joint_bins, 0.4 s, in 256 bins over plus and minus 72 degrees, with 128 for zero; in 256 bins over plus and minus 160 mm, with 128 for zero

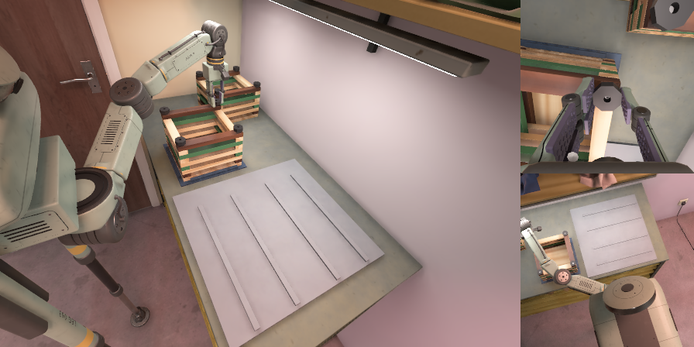R joints -67 110 80 48 -99 -110 -81, 699 426 189, 0 0 -100, 99 13 0, 32. Torso joints 619. Base. Camera 357 -448 674, 41 59 -69, 87 -49 10

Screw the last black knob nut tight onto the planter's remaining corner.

128 127 126 128 130 127 204 47 127 128 128 128
